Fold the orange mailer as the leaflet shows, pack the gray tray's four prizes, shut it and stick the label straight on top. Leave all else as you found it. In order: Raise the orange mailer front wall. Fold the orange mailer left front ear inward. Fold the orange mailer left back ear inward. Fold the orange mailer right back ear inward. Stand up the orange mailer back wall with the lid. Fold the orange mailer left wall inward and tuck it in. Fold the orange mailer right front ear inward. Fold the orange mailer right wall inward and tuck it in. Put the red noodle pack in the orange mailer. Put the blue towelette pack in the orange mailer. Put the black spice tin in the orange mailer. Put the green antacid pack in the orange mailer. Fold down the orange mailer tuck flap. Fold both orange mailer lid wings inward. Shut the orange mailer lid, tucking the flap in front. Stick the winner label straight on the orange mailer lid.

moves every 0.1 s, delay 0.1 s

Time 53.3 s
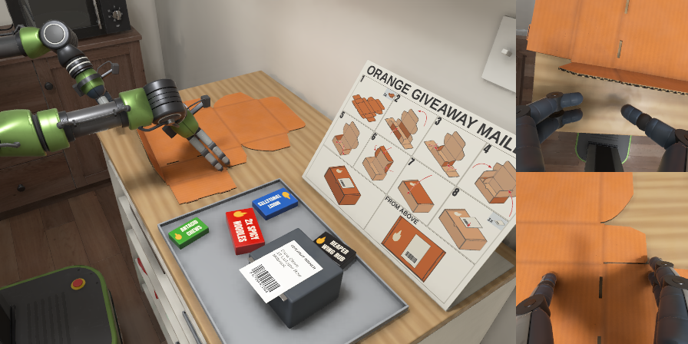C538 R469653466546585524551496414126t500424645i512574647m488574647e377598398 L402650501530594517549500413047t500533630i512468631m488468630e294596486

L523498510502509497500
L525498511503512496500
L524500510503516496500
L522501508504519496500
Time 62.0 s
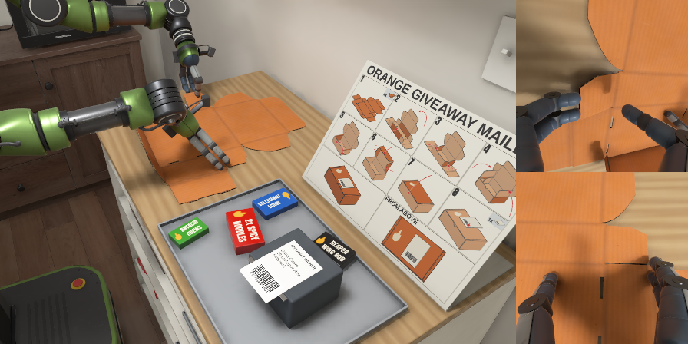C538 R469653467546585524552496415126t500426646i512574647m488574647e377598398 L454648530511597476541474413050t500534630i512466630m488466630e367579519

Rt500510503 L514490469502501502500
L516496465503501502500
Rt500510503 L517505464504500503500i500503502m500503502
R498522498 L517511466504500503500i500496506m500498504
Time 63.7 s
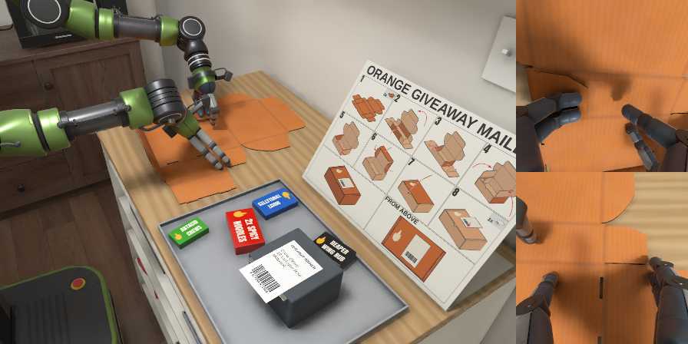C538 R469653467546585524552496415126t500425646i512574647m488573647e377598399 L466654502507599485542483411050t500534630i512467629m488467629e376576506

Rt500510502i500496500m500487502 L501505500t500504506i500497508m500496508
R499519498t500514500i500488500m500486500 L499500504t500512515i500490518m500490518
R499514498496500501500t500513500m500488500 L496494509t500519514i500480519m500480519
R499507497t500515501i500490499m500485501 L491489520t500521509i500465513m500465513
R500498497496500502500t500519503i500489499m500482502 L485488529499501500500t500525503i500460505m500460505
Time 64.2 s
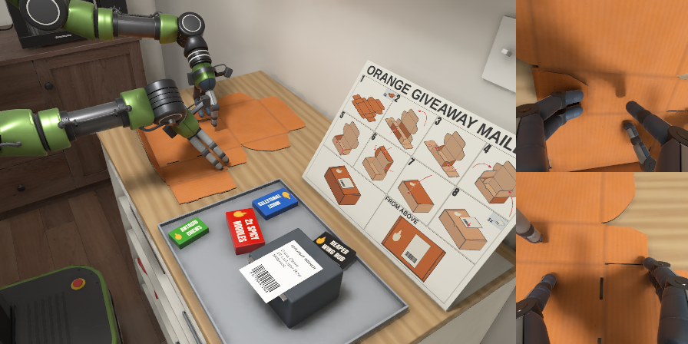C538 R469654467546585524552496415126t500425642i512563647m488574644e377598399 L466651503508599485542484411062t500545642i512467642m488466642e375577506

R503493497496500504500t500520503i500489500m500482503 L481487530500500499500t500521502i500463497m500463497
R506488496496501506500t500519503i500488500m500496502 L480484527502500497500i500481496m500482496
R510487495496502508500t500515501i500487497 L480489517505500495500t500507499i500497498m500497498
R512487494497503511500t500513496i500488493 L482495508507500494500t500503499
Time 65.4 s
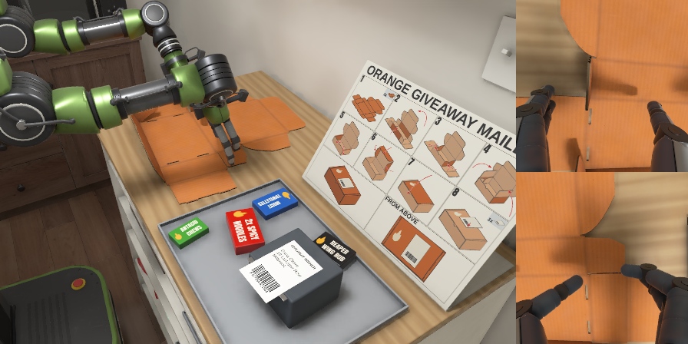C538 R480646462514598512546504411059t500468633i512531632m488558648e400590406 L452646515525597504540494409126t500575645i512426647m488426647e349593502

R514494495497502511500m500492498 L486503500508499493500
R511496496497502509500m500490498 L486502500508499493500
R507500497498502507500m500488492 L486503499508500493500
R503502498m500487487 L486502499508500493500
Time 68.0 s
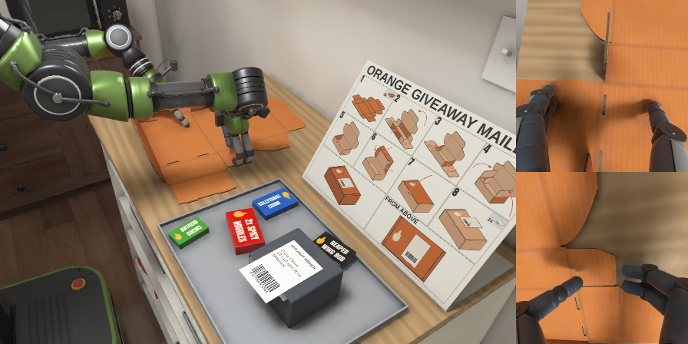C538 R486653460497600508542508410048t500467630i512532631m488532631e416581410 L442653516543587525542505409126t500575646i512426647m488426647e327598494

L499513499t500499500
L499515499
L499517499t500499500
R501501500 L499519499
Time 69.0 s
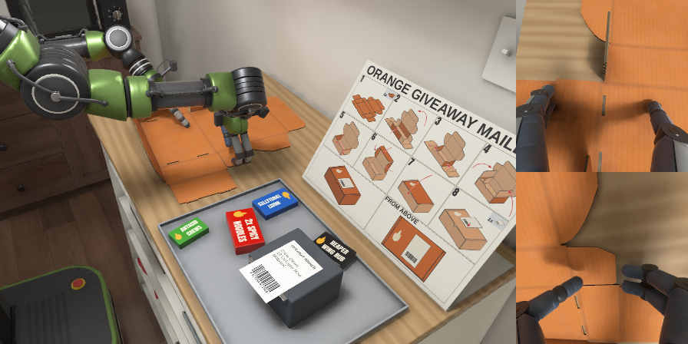C538 R485653460497600508542508410048t500467630i512532631m488532631e416581411 L442653516545586524542504409126t500575645i512426647m488424646e328598494

R502503500 L498521500m500504502
R502507500
R502510500
R502512501 Lm500505502
R502511502
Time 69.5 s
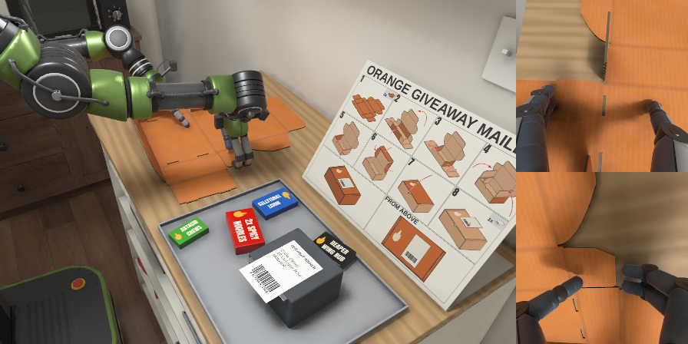C538 R485655459497600508542508410048t500467630i512532631m488532631e417580411 L442653516545586524542504409126t500575645i512426647m488425646e328598495

R502509503
R501506504 Lm500505503
R500503505 Lm500506503
R498502506 Lt500499501
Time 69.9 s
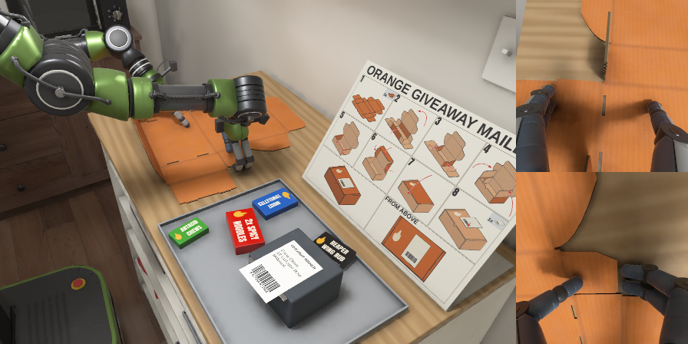C538 R486658460497600508542508410048t500467630i512532631m488532630e418579411 L442653516545586524542504409126t500575645i512426647m488425646e328598495

R498502507
R498502506
R499502505 Lm500506502
R500502504i500499500
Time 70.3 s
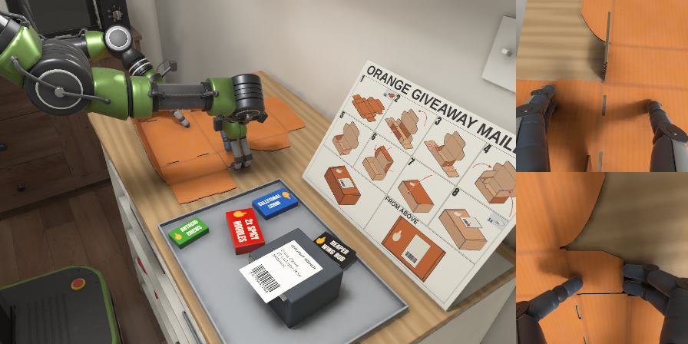C538 R485658462497600508542508410049t500467630i512534631m488534631e417579412 L442653516545586524542504409126t500575646i512426647m488425646e328598494

Ri500498500m500498500 Lm500507502
R500502503i500497500
Rm500497500
Ri500496500m500496500
Lm500508503
Ri500495500m500495500
Ri500495499
R500502504i500494499 Lm500509504
Rm500494499
R499502505501499501500 Lt500498500
R499502506502499502500i500494499
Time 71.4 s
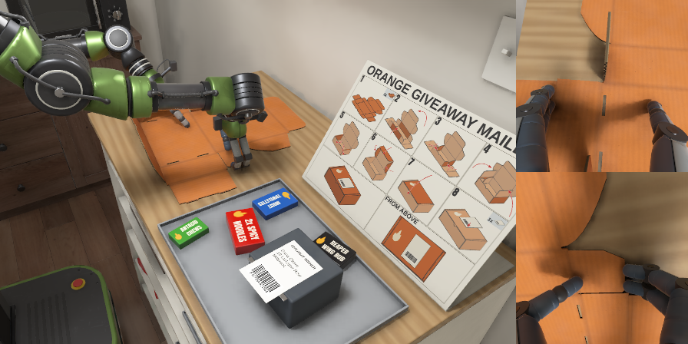C538 R485657462497600507542508409050t500467630i512534631m488534631e417580412 L442653516545586524542504409126t500575646i512426647m488425646e328598495

R499501506504500503500m500493499
R499500505506500503500i500493499 Lm500510504
R499499505508500504500i500492498 Lt500499501m500511504
R499498505509499504500m500491498
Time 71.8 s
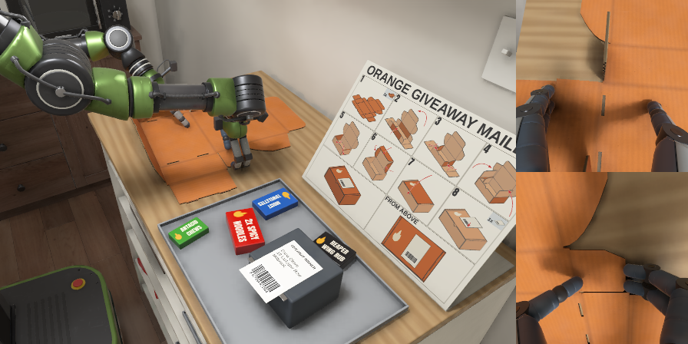C538 R484657462495599511542512410050t500467630i512535631m488535631e418579412 L442653515545586524542504409126t500575645i512426647m488424646e328598494

R499496505509499505500i500491498 Lm500512504
R499495505508500504500i500490497m500490497 L498522500
R499495506507500504500
R498495507i500489497m500489497 Lm500512504
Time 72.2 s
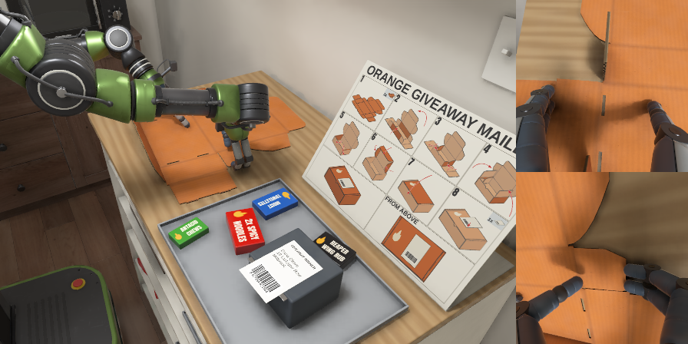C538 R484655462491597521541523412051t500467630i512535632m488535632e420578410 L442653515545586524542504409126t500575645i512426647m488424646e328598494

R498495508503499502500i500488497m500488497 Lm500513504
R497494508
R497493509i500487496m500487496
R496491511 Lm500514505
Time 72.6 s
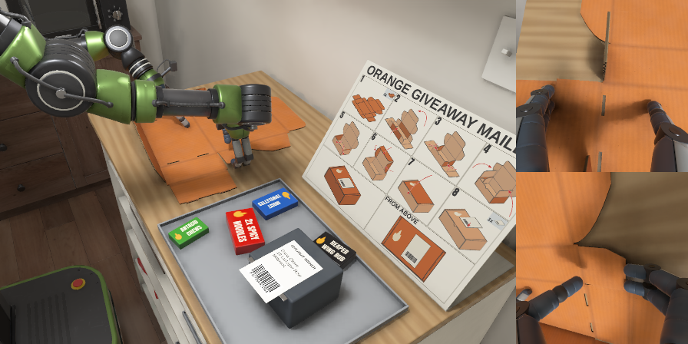C538 R484653462489596524541527413051t500467630i512535631m488535631e420578409 L442653515545586524542504409126t500575645i512426647m488424646e328598495

R495489513i500487496m500487496 Lt500499501
R493487516i500487497m500487497 Lm500515505
R491486521499500500500i500487497m500487497 Lt500500501
R489487526498500500500i500488498
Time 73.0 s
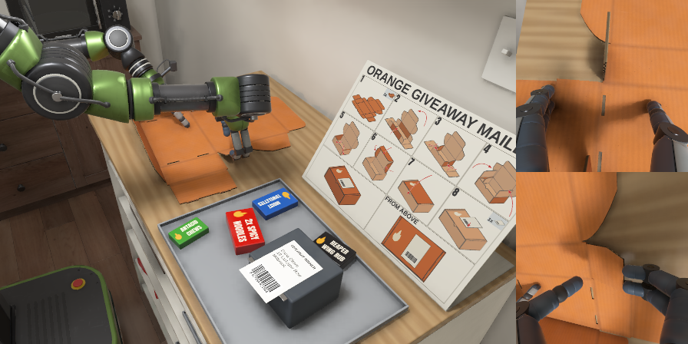C538 R484648464489596524541526413048t500467630i512532629m488532629e418580409 L442653515546586524542504409126t500575646i512426647m488424646e328598495

R486492531497500499500i500491500m500491500 Lm500515505
R485499534496499499500m500496503 Lm500515505
R484506535495499499500i500501504m500501504
R485513535495500499500i500506505m500505505 Lt500498500m500514504
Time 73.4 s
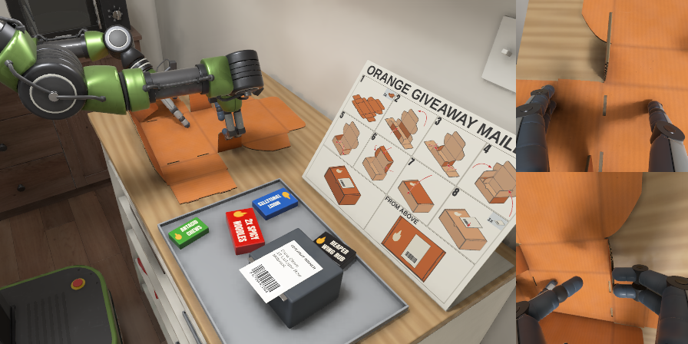C538 R480642473491598520541522412035t500467630i512519625m488519625e414581413 L442653516545586525542504409126t500577646i512426647m488426647e328598495

R485518533i500509506m500509506 Lt500497501
R487521531i500511506m500511506 Lt500496501
R489520528500500500500i500508502m500510504
R491521523i500506501m500508503 Lt500496501
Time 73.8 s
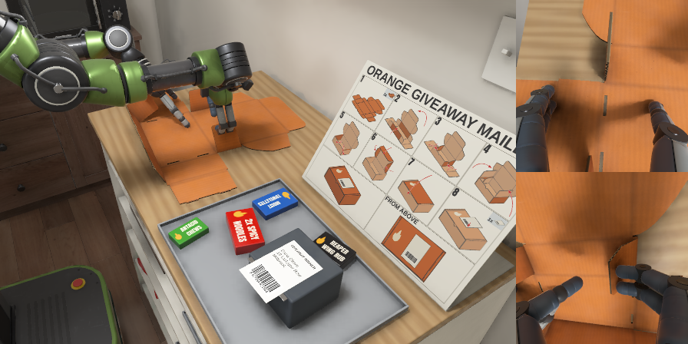C538 R474646484492598516542517411042t500467630i512526630m488526630e412581418 L442653516545586525542505409126t500577645i512426647m488426646e328598495

R493521517m500505500
R496519512i500502499 Lt500495502m500514505
R499514507i500500499m500501498
R501507502m500500499
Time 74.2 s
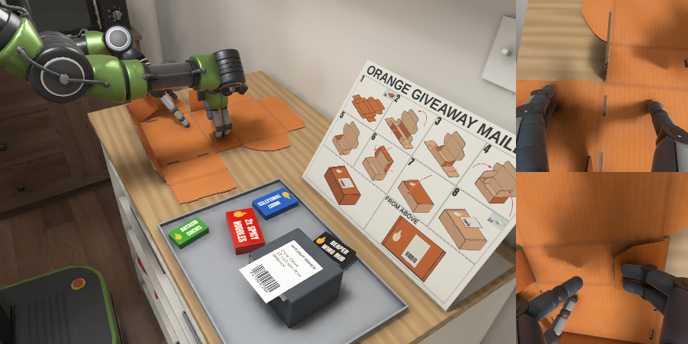C538 R471653491492598516542517411049t500467630i512532631m488534632e413579422 L442653516545586525542504409126t500576644i512426647m488426646e328598494

R505496494m500499499 Lm500515505
R508487486t500504500i500496500m500494500 Lt500495502
R513480477499500500500i500495500m500493500
R515479472497500501500t500505500i500495500 Lt500495503
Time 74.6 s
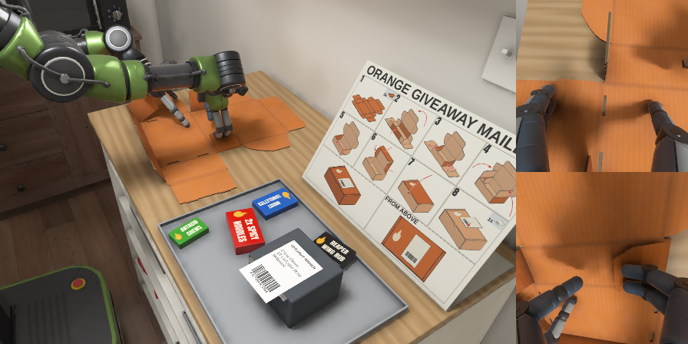C538 R472652489493598516542517411047t500468630i512531630m488533631e413579421 L442653516545586525542504409126t500576645i512426647m488425646e328598494

R515484473494500502500t500505500i500495500m500495500 Lt500494503
R513493477491499504500t500505500i500495500m500495500 Lm500516505
R510500483488499505500t500505500i500495500m500495500
R508504488487499505500t500505500i500495500m500495500
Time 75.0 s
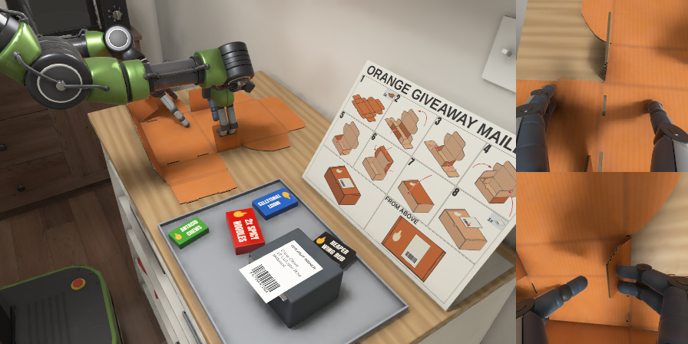C538 R476646479490599509542512410033t500475630i512524630m488525631e416578419 L442653516545586525542504409126t500576645i512426647m488425646e328598494

R507505491488499504500t500505500i500495500m500495500
R506505493490499504500t500505500i500495500m500495500
R505504495493499502500t500505500i500495500m500495500
R504504495496500501500t500505500i500495500m500495500 Lt500493503m500517506
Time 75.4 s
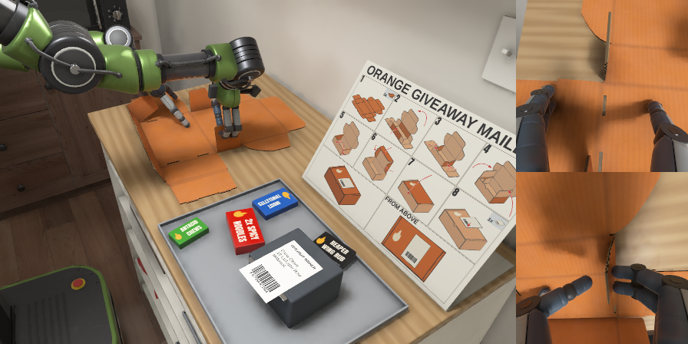C538 R478647476486599496542503409022t500480630i512519630m488520631e420574422 L442653516545586525542504409126t500576645i512426647m488425646e328598494

R503503496498500501500t500505500i500495500m500495500
R504503496t500505500i500495500m500495500
R504503497t500505500i500495500m500495500
R504503497t500505500i500495500m500495500
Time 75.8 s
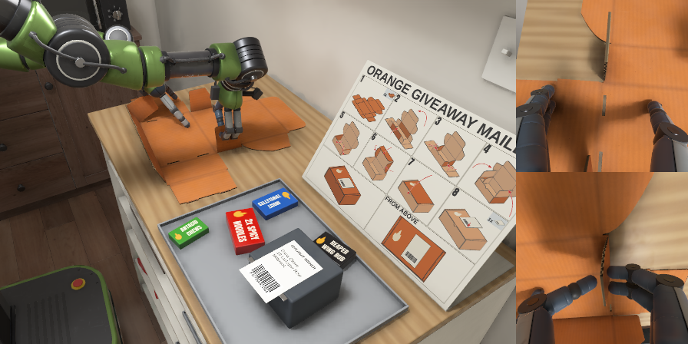C538 R479648474484598493542500409011t500486630i512514630m488514631e422572423 L442653516545586525542504409126t500576645i512426647m488425647e328598494

Rt500505500i500495500m500495500
R502502498t500505500i500495500m500495500 Lt500493503m500518505
R502502499t500503500i500499500m500495500
Rt500502498i500499499m500499499
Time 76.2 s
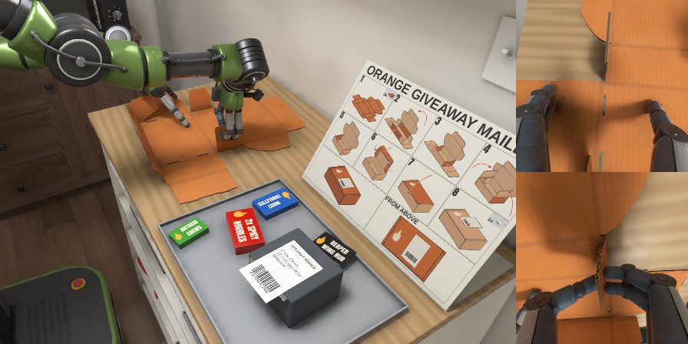C538 R479648473484598493542500409000t500491630i512509631m488508631e422572422 L442653516545586525542504409126t500576645i512426647m488425647e328598494

Rt500505496i500496498m500497498
Rt500509493i500493496m500494496 Lt500492503
Rt500509494m500493496 Lm500518505
Rt500509494i500492496
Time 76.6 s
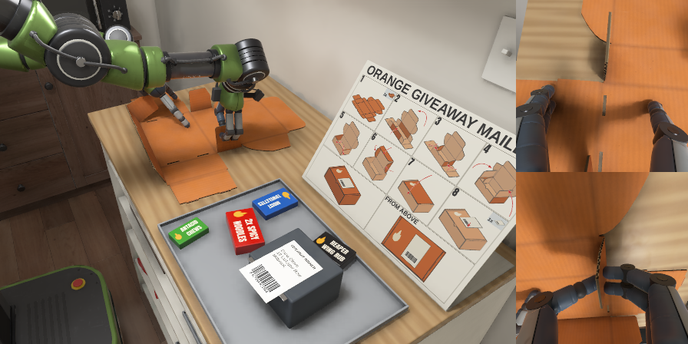C538 R479648473484598493542500409000t500492629i512509630m488508631e422572422 L442653516545586525542504409126t500576645i512426647m488425647e328598494

Lt500492503
Lm500519505
hold
R500501501501500498500
R497500500502500496500 Lm500520506
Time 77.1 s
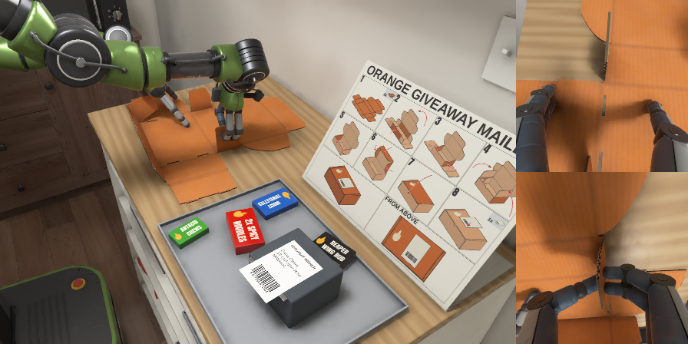C538 R479648472485599493542500409000t500492629i512509630m488508630e422572422 L442653516545586524542504409126t500576645i512426647m488425646e328598494

R492498498504500492500
R487497496506500489500 Lt500491503
R481497494508500485500
R477499493509499482500 Lm500521506
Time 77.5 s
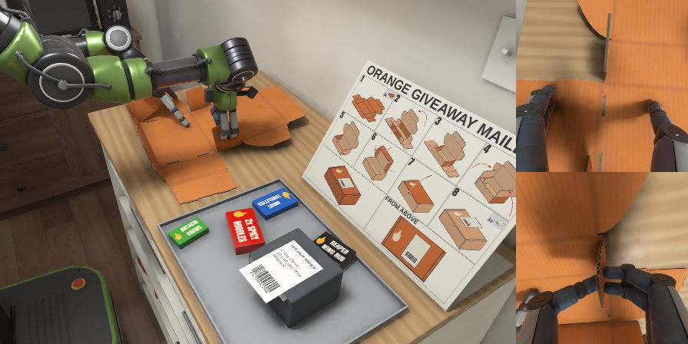C538 R477647472495600497542500409000t500492629i512509630m488508631e414580418 L442653516545586524542504409126t500575645i512426647m488425646e328598494

R473502492509499481500
R472506491510499480500
R472511491510500480500 Lt500491504m500522507
R475516492510500480500
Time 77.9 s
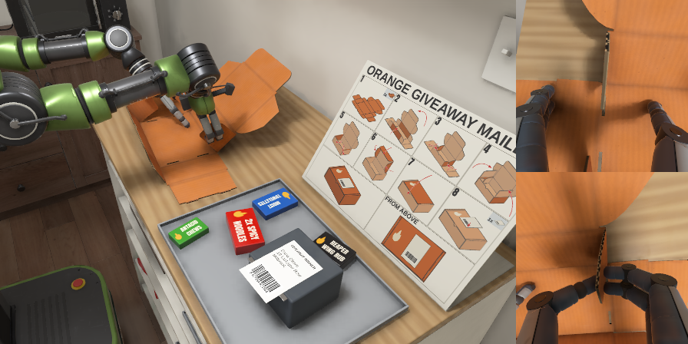C538 R469647469523597510542500409000t500492629i512510631m488508631e389594405 L442653516545586524542504409126t500575645i512426647m488425646e328598495

R478518493509499482500
R482519495507499485500 Lm500523507
R487517497505499490500
R492513498503499495500
